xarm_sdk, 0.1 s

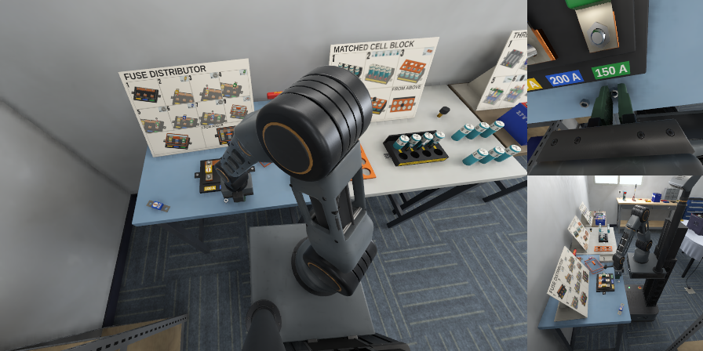R 296 225 13, 0 -1 -100, 7 -100 1, 12. Base. Head -4 60. Camera 6 162 649, 50 -3 -87, -7 -100 0
arm.set_servo_cartesian([296.0, 224.7, 13.2, 179.5, 0.2, 4.0])
arm.set_gripper_position(110)
base.move(0.0, 0.0, 0.0)
head.move(-3.9, 60.0)

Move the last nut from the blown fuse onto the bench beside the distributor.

arm.set_servo_cartesian([296.0, 224.8, 13.1, 179.6, 0.3, 4.0])
arm.set_gripper_position(237)
base.move(0.1, 0.0, 0.0)
head.move(-3.8, 60.0)
